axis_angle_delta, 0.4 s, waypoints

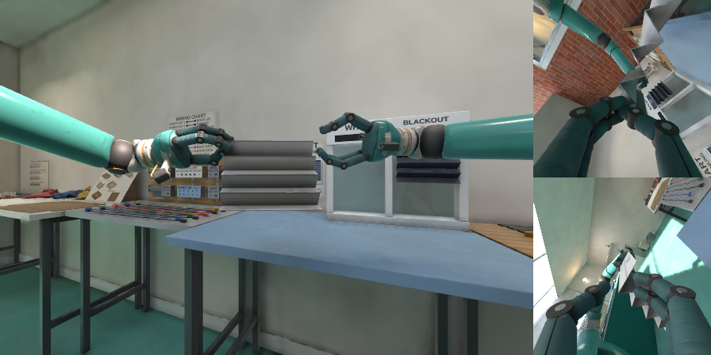R 624 -128 1060, 0 100 1, 40 0 -92, 32, tips 0 -25 146, 12 24 147, -12 24 147. L 600 82 1049, -9 -99 10, 77 -14 -62, 0, tips 0 3 143, 12 -2 145, -12 -2 145. Base. Head 0 0. Camera 186 0 983, 100 0 0, 0 -100 0

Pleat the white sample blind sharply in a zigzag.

right position: 1.0 0.6 -0.4; rotation: 0.47 0.87 0.12 15.8; gripper: 2.1; thumb: 0.0 0.5 0.0; index: 0.0 -0.6 0.0; middle: 0.0 -0.6 0.0
left position: 0.0 0.0 0.0; thumb: 0.0 -1.9 -1.1; index: 0.0 1.6 -0.9; middle: 0.0 1.6 -0.8
base: 0.0 0.0 0.0
